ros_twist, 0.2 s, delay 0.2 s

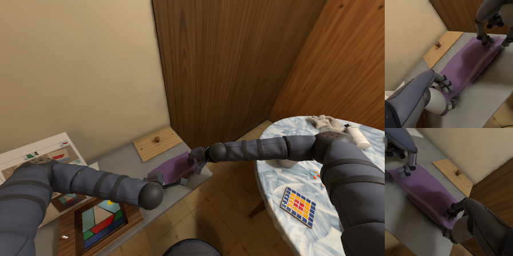R 490 -19 21, 0 1 -100, 70 71 0, 21, tips 15 29 124, 24 64 125, 6 64 125, -10 40 66, -22 39 60. L 378 141 19, 0 0 -100, -94 -34 0, 20, tips 15 -29 124, 24 -64 125, 6 -65 125, -10 -40 66, -21 -39 59. Base. Camera 133 0 616, 73 0 -68, -1 -100 0

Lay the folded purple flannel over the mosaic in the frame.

right_twist: {linear: {x: -0.005, y: -0.005, z: 0.097}, angular: {x: 0.00, y: 0.00, z: 0.00}}
right_gripper: {position: 0.021}
right_thumb: {thumb_x: 0.000, thumb_y: 0.000, thumb_z: 0.000}
right_index: {index_x: 0.000, index_y: 0.000, index_z: 0.000}
right_middle: {middle_x: 0.000, middle_y: 0.000, middle_z: 0.000}
right_ring: {ring_x: 0.000, ring_y: 0.000, ring_z: 0.000}
right_little: {little_x: 0.000, little_y: 0.000, little_z: 0.000}
left_twist: {linear: {x: -0.003, y: -0.004, z: 0.098}, angular: {x: 0.00, y: 0.00, z: 0.00}}
left_gripper: {position: 0.020}
left_thumb: {thumb_x: 0.000, thumb_y: 0.000, thumb_z: 0.000}
left_index: {index_x: 0.000, index_y: 0.000, index_z: 0.000}
left_middle: {middle_x: 0.000, middle_y: 0.000, middle_z: 0.000}
left_ring: {ring_x: 0.000, ring_y: 0.000, ring_z: 0.000}
left_little: {little_x: 0.000, little_y: 0.000, little_z: 0.000}
cmd_vel: {linear: {x: 0.000, y: 0.000}, angular: {z: 0.00}}
